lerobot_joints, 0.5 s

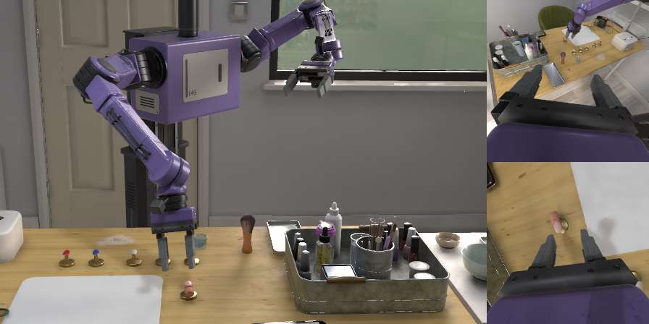R joints 108 60 36 71 86 47 51, 586 -555 813, 32 -18 -93, -78 -61 -15, 48. L joints 145 54 37 123 10 -30 104, 462 56 1101, 20 -88 -43, -98 -19 -7, 94. Torso joints 728. Camera 1590 -1496 1483, -63 72 -30, 75 66 2
{"right_j1.pos": 108.4, "right_j2.pos": 60.1, "right_j3.pos": 36.0, "right_j4.pos": 71.0, "right_j5.pos": 85.7, "right_j6.pos": 47.3, "right_j7.pos": 50.9, "right_grip.pos": 51, "left_j1.pos": 145.5, "left_j2.pos": 53.8, "left_j3.pos": 36.8, "left_j4.pos": 122.5, "left_j5.pos": 9.8, "left_j6.pos": -30.2, "left_j7.pos": 104.5, "left_grip.pos": 100, "t1.pos": 728.4}

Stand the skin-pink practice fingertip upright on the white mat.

{"right_j1.pos": 94.8, "right_j2.pos": 50.5, "right_j3.pos": 44.6, "right_j4.pos": 50.3, "right_j5.pos": 98.0, "right_j6.pos": 45.7, "right_j7.pos": 25.1, "right_grip.pos": 51, "left_j1.pos": 145.5, "left_j2.pos": 53.8, "left_j3.pos": 36.8, "left_j4.pos": 122.6, "left_j5.pos": 9.7, "left_j6.pos": -30.1, "left_j7.pos": 104.5, "left_grip.pos": 100, "t1.pos": 728.4}
